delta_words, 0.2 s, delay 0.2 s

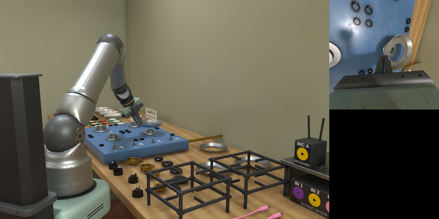R -128 335 1533, 39 87 30, 68 -50 54, 2. Base. Camera 1307, 0 17 99, 100 1 0

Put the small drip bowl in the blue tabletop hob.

R left 2 down 8 away 1 tipaway 0 close 2 B500500500
